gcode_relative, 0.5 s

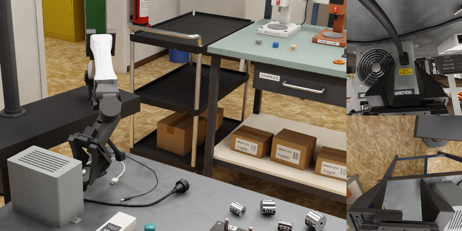R 257 -464 182, -3 1 -100, 2 100 1, 75. L 482 -138 72, 13 -80 -59, 99 15 1, 46. Camera 1423 -945 793, -57 72 -40, 77 63 4

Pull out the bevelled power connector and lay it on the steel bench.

T1 G91 G1 X0.0 Y-0.1 Z0.0
T2 G91 G1 X3.3 Y-16.5 Z-20.1 A0.2 B0.3 C1.0 S46.0
